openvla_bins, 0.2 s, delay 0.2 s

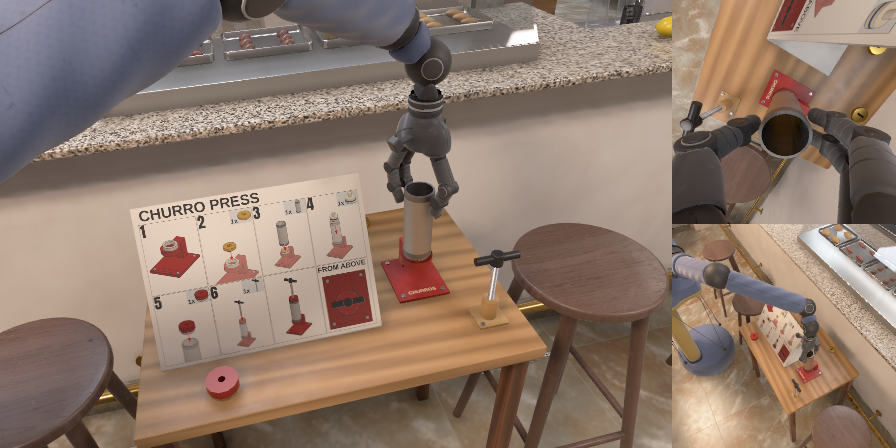R 162 -49 1007, 4 82 57, -61 -43 66, 59, tips 0 -42 177, 15 40 179, -15 39 178. Base. Camera 758, -5 -82 -57

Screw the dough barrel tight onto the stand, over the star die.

128 128 128 123 57 79 100 128 128 128 128 128 128 128 128 128 128 128 128
